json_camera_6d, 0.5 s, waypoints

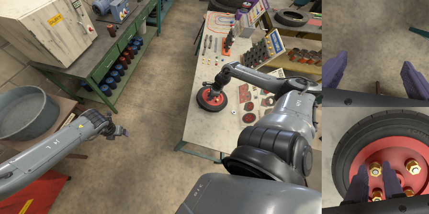R 390 -76 860, 0 47 88, 16 -87 47, 27. L -257 170 656, 3 45 89, 100 -3 -1, 94. Base. Camera 818, 0 -47 -88
{"right": {"position": [0.390, -0.076, 0.860], "rotation": [-0.987, -0.142, 0.076, 0.161, -0.869, 0.467], "gripper": 0.027}, "left": {"position": [-0.257, 0.170, 0.656], "rotation": [-0.021, -0.894, 0.448, 0.999, -0.030, -0.014], "gripper": 0.094}, "base": [0.000, 0.000, 0.000]}

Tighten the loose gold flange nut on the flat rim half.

{"right": {"position": [0.390, -0.076, 0.860], "rotation": [-0.986, -0.148, 0.077, 0.166, -0.868, 0.467], "gripper": 0.000}, "left": {"position": [-0.257, 0.170, 0.655], "rotation": [-0.021, -0.894, 0.448, 0.999, -0.030, -0.014], "gripper": 0.094}, "base": [0.000, 0.000, 0.000]}
